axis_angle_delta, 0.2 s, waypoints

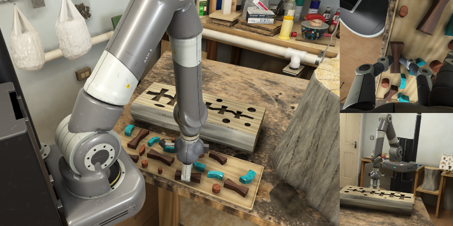R 394 62 37, 4 4 -100, 69 72 6, 13, tips 0 -20 176, 30 125 157, 0 17 179, -30 125 157. Base. Camera -34 -510 794, 43 70 -57, 85 -52 0

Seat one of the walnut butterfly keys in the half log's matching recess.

position: 0.0 0.0 2.6; gripper: 0.0; thumb: 0.0 0.3 -0.1; index: 0.0 -0.2 0.2; middle: 0.0 -0.6 -0.3; ring: 0.0 -0.2 0.1
base: 0.0 0.0 0.0
